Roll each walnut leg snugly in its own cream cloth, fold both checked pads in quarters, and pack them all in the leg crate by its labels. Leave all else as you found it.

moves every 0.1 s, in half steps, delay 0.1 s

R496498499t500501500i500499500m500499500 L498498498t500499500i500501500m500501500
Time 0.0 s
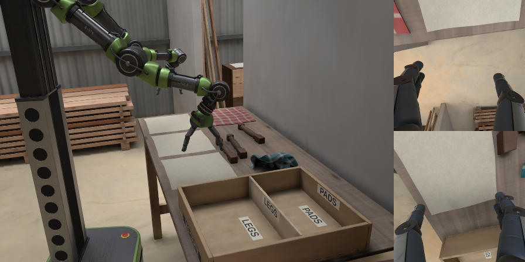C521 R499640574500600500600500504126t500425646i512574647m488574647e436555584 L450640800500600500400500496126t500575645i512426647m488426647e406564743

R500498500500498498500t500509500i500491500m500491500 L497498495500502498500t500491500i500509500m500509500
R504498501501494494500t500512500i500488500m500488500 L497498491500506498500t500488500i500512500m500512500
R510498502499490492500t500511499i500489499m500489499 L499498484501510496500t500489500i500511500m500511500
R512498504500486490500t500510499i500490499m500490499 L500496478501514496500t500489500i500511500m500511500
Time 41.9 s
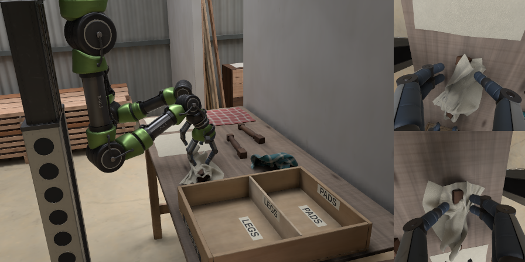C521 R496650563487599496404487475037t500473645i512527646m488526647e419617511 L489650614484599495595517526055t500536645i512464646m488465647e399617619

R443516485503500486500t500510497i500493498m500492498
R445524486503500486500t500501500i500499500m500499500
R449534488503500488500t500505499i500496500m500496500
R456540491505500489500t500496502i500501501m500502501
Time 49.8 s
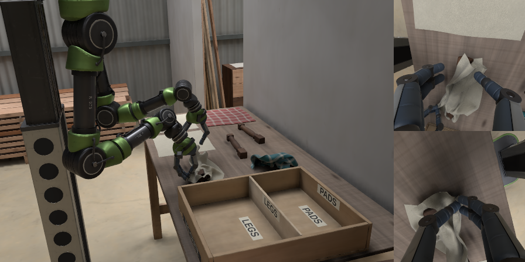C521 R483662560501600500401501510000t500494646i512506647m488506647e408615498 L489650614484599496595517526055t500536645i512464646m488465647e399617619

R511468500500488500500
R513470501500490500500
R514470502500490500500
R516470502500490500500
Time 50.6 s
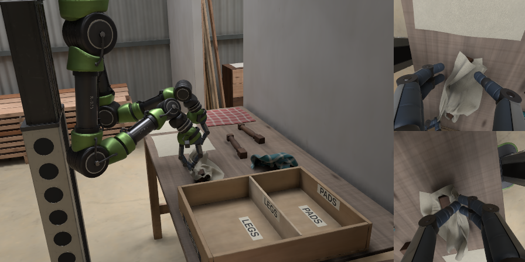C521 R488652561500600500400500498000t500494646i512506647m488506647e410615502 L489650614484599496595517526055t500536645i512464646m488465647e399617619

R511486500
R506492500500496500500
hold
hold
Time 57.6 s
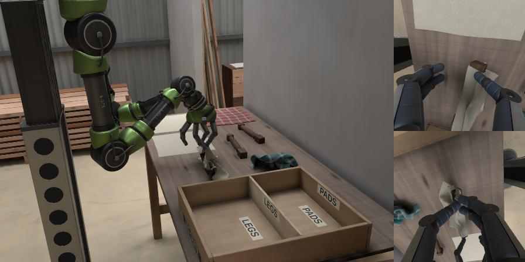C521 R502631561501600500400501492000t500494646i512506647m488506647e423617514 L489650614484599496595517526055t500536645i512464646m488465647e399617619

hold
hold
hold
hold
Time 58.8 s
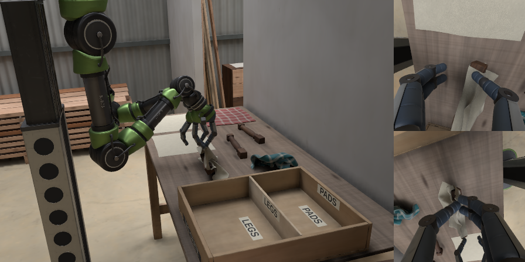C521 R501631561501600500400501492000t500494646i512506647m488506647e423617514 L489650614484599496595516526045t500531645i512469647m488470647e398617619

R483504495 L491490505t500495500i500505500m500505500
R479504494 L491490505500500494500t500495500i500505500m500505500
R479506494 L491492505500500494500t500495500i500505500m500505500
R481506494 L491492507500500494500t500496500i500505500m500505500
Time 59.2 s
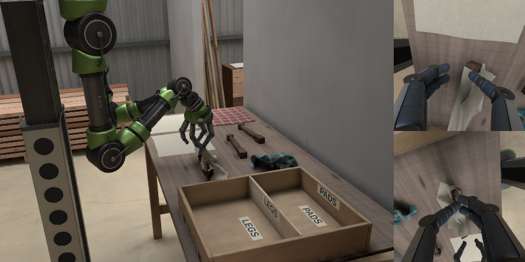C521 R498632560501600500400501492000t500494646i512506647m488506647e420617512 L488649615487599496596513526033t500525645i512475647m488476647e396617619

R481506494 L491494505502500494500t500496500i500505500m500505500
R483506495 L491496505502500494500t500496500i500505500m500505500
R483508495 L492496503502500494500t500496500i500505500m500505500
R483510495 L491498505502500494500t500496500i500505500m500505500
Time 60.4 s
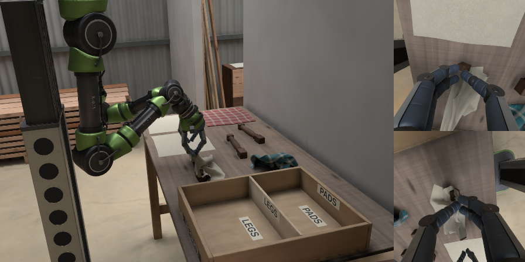C521 R491638557501600500400501492000t500494646i512506647m488506647e412616505 L485648618497600499596503526000t500511645i512492647m488494647e387617620

R490510494 Lt500495500
R491508496 L496502500502500496500t500498499i500502499m500502499
R494506498 Lt500495498i500504498m500505498
R496504498 Lt500495497i500505497
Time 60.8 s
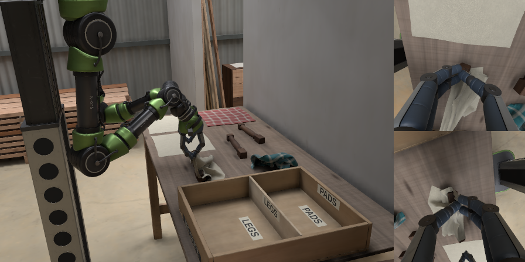C521 R489640557501600500400501492000t500494646i512506647m488506647e410616504 L484649618500600500597500526000t500507645i512496646m488496647e385616620

Lt500495498i500505498m500505498
Lt500499500i500502500m500501499
R498500499 Lt500499500m500501499
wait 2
L502500501t500500499i500500499m500500499
L508502501t500507500i500492500m500492500
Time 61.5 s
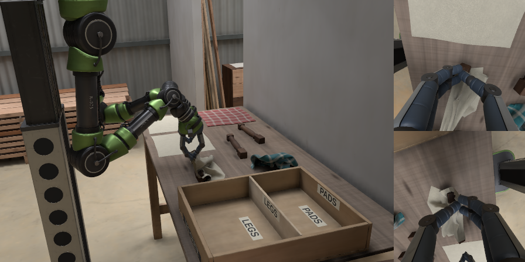C521 R489640556501600500400501492000t500494646i512506647m488506647e410616503 L484649618500600500597500526000t500506645i512497646m488497646e384616620

L514506503t500515501i500483501m500484501
L520508504t500516501i500482501m500482501
L522510505i500487500
L523512503
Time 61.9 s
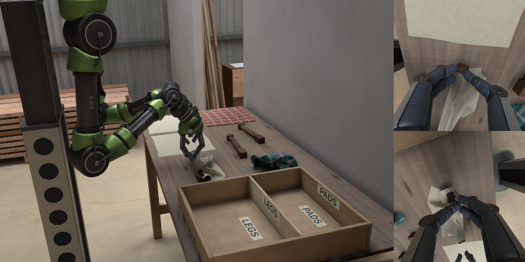C521 R489640556501600500400501492000t500494646i512506647m488506647e410616503 L486650618500600500597500526018t500519646i512484647m488484647e386617620

L518516503
L514518502
L510520502
L508522501499500497500
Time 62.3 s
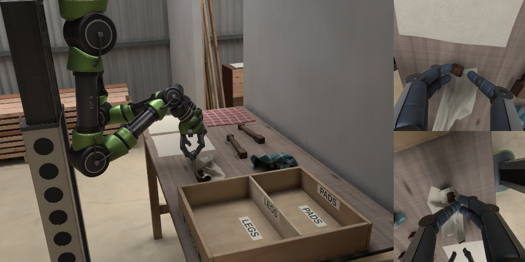C521 R489640556501600500400501492000t500494646i512506647m488506647e410616503 L490652619500600500597500526029t500524646i512477646m488477647e389617620

L506524500
L504526502
L502522501
L500518500
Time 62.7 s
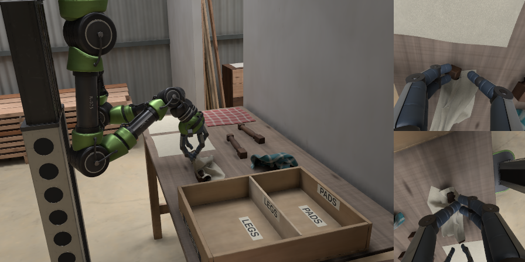C521 R489640556501600500400501492000t500494646i512506647m488506647e410616503 L491657619501600500597499526029t500524646i512477646m488477647e389617620

hold
hold
hold
hold
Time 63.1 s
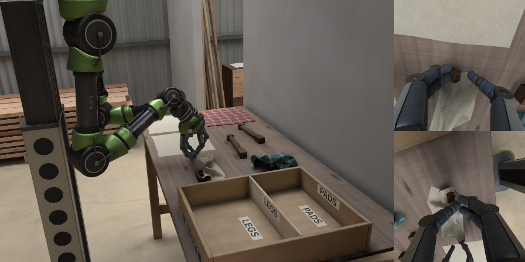C521 R489640556501600500400501492000t500494646i512506647m488506647e410616503 L492659619501600500597499526029t500524646i512477646m488477646e389617620

L498504499
hold
L498506499m500499501
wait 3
L498506499m500498501
hold
L498508499
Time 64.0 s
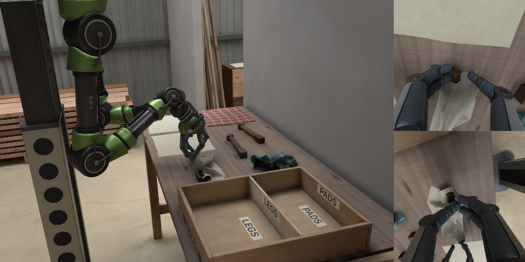C521 R489640556501600500400501492000t500494646i512506647m488506647e410616503 L492659619501600499597500526029t500524646i512477646m488478646e389617620

Lm500498502
L498506499
Lm500497502
Lm500497502
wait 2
Lm500496502
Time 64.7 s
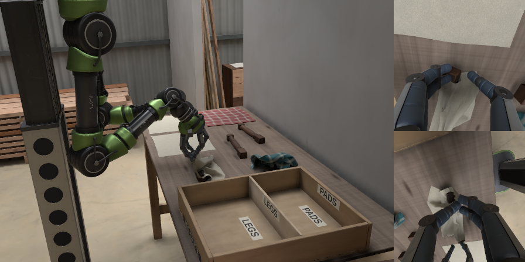C521 R489640556501600500400501492000t500494646i512506647m488506647e410616503 L492659619501600499597500526029t500524646i512477646m488478646e389617620

hold
hold
hold
R502500496 Lm500495503
R503500493
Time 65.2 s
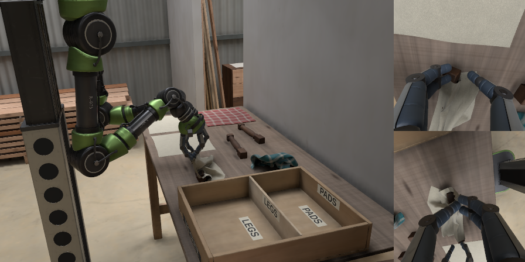C521 R489640556501600500400501492000t500494646i512506647m488506647e410616503 L492659619501600499597500526029t500524646i512477646m488478646e389617620

R506500492
R506500490500502500500
R508498490
R509498489500504500500 Lm500496501
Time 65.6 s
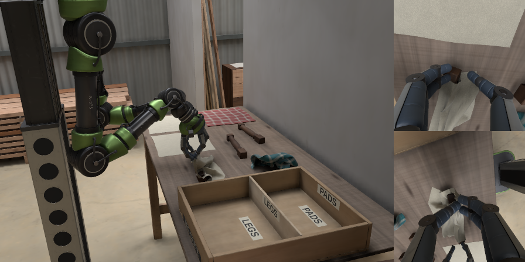C521 R490640555501600500400501492000t500494646i512506647m488506647e409616503 L492659619501600499597500526030t500524646i512477646m488477647e389617620

R509500489
R507500488 L497508501
R507500488500502500500
R507500488500504500500
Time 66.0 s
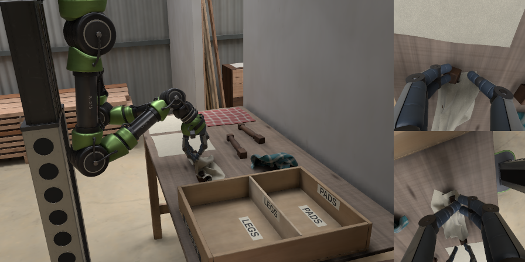C521 R492640553501600500400501494000t500494646i512506647m488506647e409616504 L492659619501600499597499526030t500524646i512477646m488477647e389617620

R507500488 L496506500
R507500488
R507500488498502499500
R507500488 L496508500
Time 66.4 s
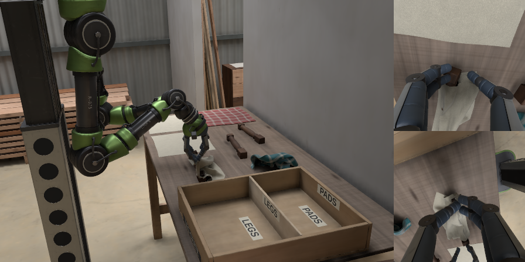C521 R493640551500600500400500495000t500494646i512506647m488506647e409616505 L492659619501600499597500526030t500524646i512477646m488477647e389617620

R505500487500504500500
R505500487 Lm500496501
R505502487500504500500 Lm500496501
R505502487
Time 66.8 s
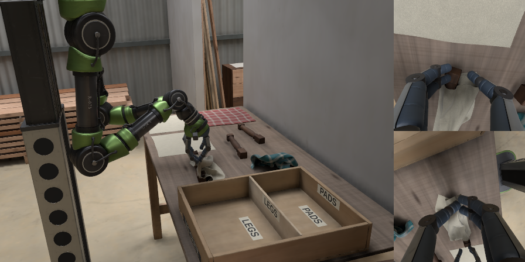C521 R495641549500600500400500497000t500494646i512506647m488506647e409616505 L492659619501600499597499526029t500524646i512477646m488477647e389617620

R507502488
R505502487500504500500 L497506501
R505502487 Lm500495502
R505502487501504498500 L497508501
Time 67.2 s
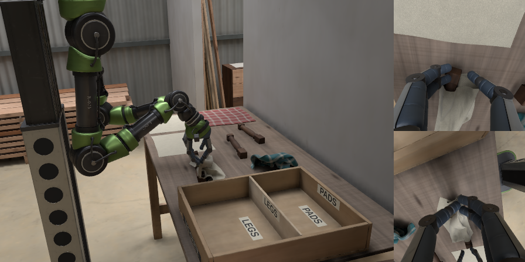C521 R496641547500600500400500498000t500494646i512506647m488506647e409616505 L492659619501600499597499526029t500524646i512477646m488478646e389617620

R505502487 Lm500495502
R505504487500504500500 L496506500
R505504487
R505504487498504499500 L496508500
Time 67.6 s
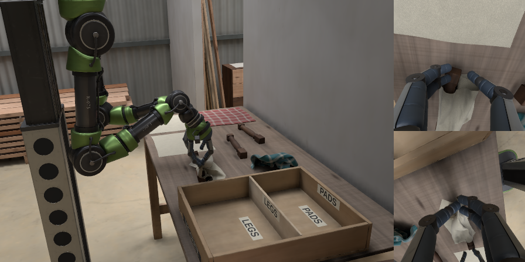C521 R497642545501600500400501500000t500494646i512506647m488506647e408616506 L492659619501600499597500526029t500524646i512477646m488477646e389617620

R505504487
R505504487 Lm500494502
R505504487500504500500 L496506500
R505504487
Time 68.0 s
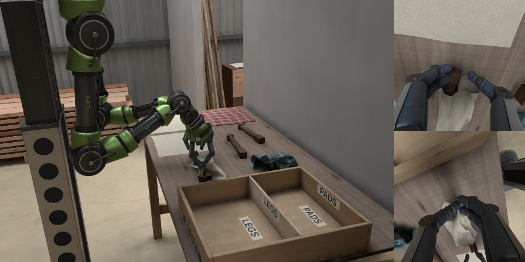C521 R498643543501600499400501502000t500494646i512506647m488506647e408616506 L492659619501600499597500526030t500524646i512477646m488477646e389617620

R505502487500504500500 Lm500495503
R503502486
R503500486500502500500 Lm500499502
R504500484500502500500 L498508499m500499502
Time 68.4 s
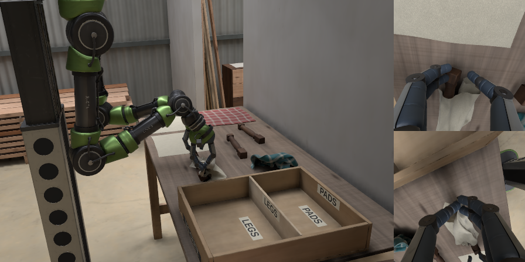C521 R499644541501600500400501504000t500494646i512506647m488506647e408616506 L492659619501600499597500526031t500524646i512477646m488474647e389617620

R506498485500504500500 L498506499m500501501
R505498487
R505498487 Lm500502500
R503498486500502500500 Lm500502500
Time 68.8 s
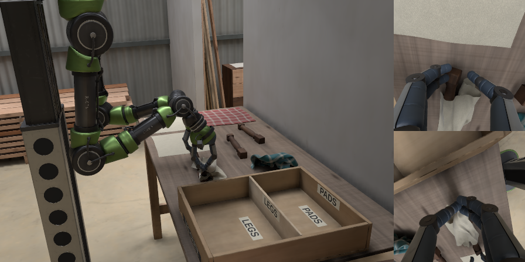C521 R500644538500600500400501506000t500495646i512504646m488506647e408616507 L492659619500600499597500526031t500524646i512477646m488474648e389617620

R503496486 Lm500503500
R503496486500502500500
R503496486500502500500t500506497 Lm500503500
R503496486
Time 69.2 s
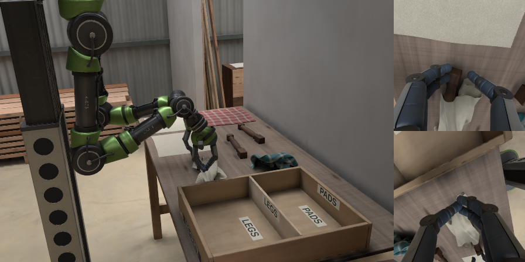C521 R501643536500600500400500507000t500497645i512504646m488504646e407616507 L492659619500600499597500526030t500524646i512477646m488475647e389617620

R503496488500502500500t500501499i500499499m500498499
R501496492500502500500 L498508499
Rt500502499i500498499m500497499 Lm500503500
Rt500502499m500498499
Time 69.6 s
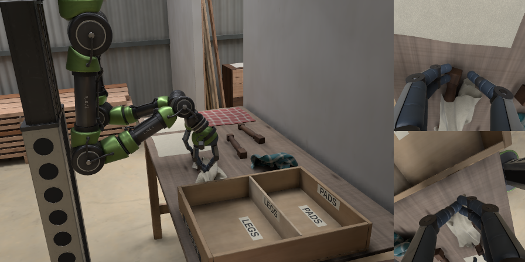C521 R502643534500600500400500508000t500496645i512504646m488504646e407616508 L492659619500600499597500526030t500524646i512477646m488476647e389617620

L500506500
hold
hold
hold
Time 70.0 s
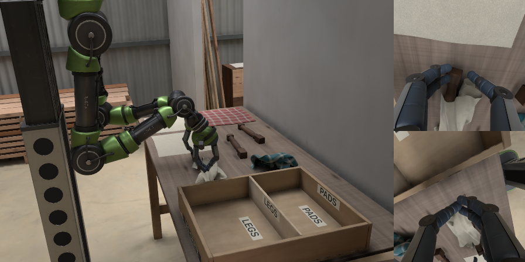C521 R502642534500600500400500508000t500495645i512504646m488504646e407616508 L492660619500600499597500526030t500524646i512477646m488477646e389617620

hold
R500500500
hold
hold
hold
R500500500
Lm500503501
hold
hold
R500500500
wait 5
Lm500502500
hold
hold
hold
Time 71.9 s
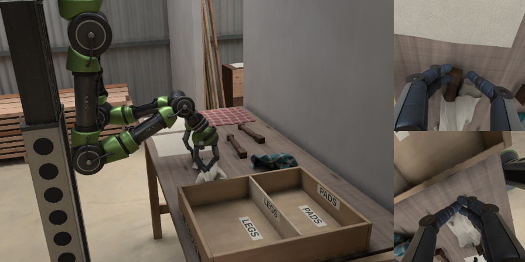C521 R502643534500600500400500508000t500495645i512504646m488504646e408616508 L492660619500600499597500526030t500524646i512477646m488477647e389617620

hold
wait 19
L498498499t500505500i500495500m500497501
L498496499503500497500m500496501
L498490499504500495500m500495500
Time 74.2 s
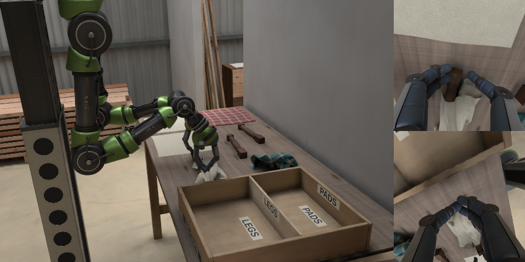C521 R502643534500600500400500508000t500495645i512504646m488504646e408616508 L492659619500600499597500526031t500525646i512476646m488477647e389617620

L495484496503500493500t500502500i500498500m500495500
L495482491504500491500m500498500
L495484485504502491500
L494488478504504491500
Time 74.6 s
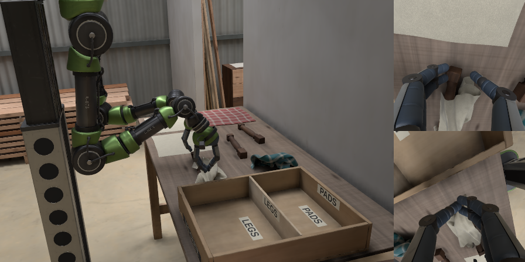C521 R502643534500600500400500508000t500495645i512504646m488504646e408616508 L492658619504600501596496526040t500529646i512472647m488472647e387617620

L496492472502506490500
L497496466502508490500
L497498464502508490500
L495500464502508490500
